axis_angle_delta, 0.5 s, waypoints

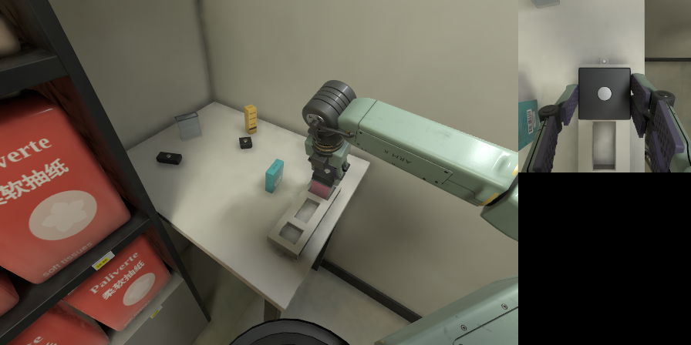R 709 -5 103, 39 -13 -91, -31 -95 0, 56. Base. Head 18 45. Camera 234 25 530, 68 22 -70, 31 -95 0

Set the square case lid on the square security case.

position: 0.0 0.0 -0.3; rotation: -0.16 -0.99 0.04 0.2; gripper: 7.2
head: 0.1 -0.1
